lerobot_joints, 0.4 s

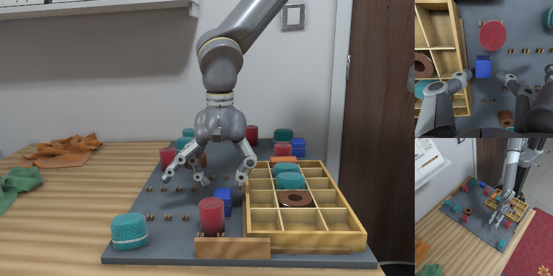R joints -19 53 12 82 -28 53 18, 639 287 102, 3 0 -100, 100 7 3, 50, tips 0 -38 176, 30 124 157, 0 36 178, -30 124 157. Torso joints 810. Camera 504 932 423, 23 -92 -31, -97 -22 -6
{"j1.pos": -19.0, "j2.pos": 52.5, "j3.pos": 11.6, "j4.pos": 82.1, "j5.pos": -27.7, "j6.pos": 52.8, "j7.pos": 17.9, "grip.pos": 33, "thumb_x.pos": 0.0, "thumb_y.pos": -38.1, "thumb_z.pos": 176.2, "index_x.pos": 30.3, "index_y.pos": 123.8, "index_z.pos": 156.9, "middle_x.pos": 0.0, "middle_y.pos": 35.7, "middle_z.pos": 178.0, "ring_x.pos": -30.3, "ring_y.pos": 124.0, "ring_z.pos": 157.4, "t1.pos": 809.8}

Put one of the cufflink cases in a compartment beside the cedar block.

{"j1.pos": -19.0, "j2.pos": 52.6, "j3.pos": 11.5, "j4.pos": 82.3, "j5.pos": -27.6, "j6.pos": 52.1, "j7.pos": 18.2, "grip.pos": 33, "thumb_x.pos": 0.0, "thumb_y.pos": -38.0, "thumb_z.pos": 176.3, "index_x.pos": 30.3, "index_y.pos": 124.3, "index_z.pos": 157.4, "middle_x.pos": 0.0, "middle_y.pos": 36.3, "middle_z.pos": 178.0, "ring_x.pos": -30.3, "ring_y.pos": 124.5, "ring_z.pos": 156.9, "t1.pos": 809.7}
